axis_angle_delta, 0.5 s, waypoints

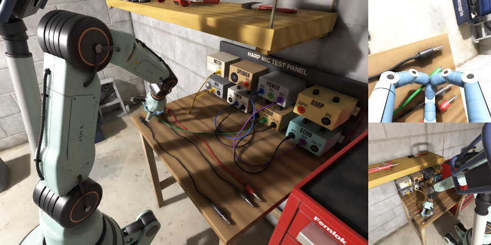R 344 304 24, -14 49 -86, 73 64 25, 5, tips 0 -9 132, 9 5 129, -10 7 132. Base. Camera 96 -428 535, 40 70 -60, 84 -53 -6

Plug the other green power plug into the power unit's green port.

position: 5.8 -7.0 5.7; rotation: 0.15 0.15 -0.98 27.6; gripper: 0.0; thumb: 0.0 0.6 -0.3; index: -0.2 -0.1 -0.1; middle: 0.7 -0.5 -0.5
